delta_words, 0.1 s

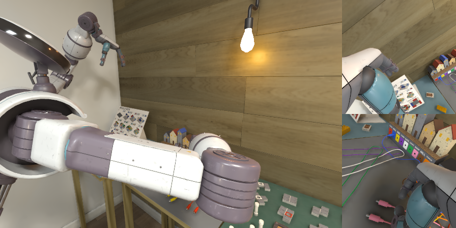R 54 532 846, -28 96 -7, 9 10 99, 7, tips 24 39 133, 27 78 136, 9 54 93. L -358 -77 1109, 0 100 0, -69 0 -73, 119, tips 21 14 152, 30 -130 154, 6 -130 154. Base. Camera 570, 0 22 98, 100 2 0

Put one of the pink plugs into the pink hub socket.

R left 3 down 1 near 2 tipaway 0 close 1t500500500i500500500m500500500 L right 0
